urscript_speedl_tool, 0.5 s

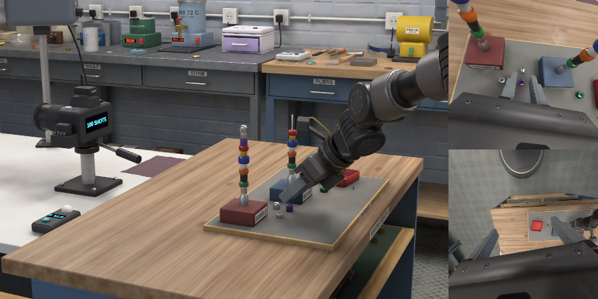R 463 130 1626, 0 100 0, -25 0 -97, 110. L 129 467 1422, -58 71 39, 56 0 83, 26. Camera 517, 0 25 97, 100 1 0

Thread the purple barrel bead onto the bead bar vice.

speedl(in_tool([0.000, 0.000, 0.000, 0.00, 0.00, 0.00]), a=5) # right
rq_move(0) # right
speedl(in_tool([-0.015, -0.002, 0.016, 0.00, 0.00, 0.00]), a=5) # left
rq_move(194) # left
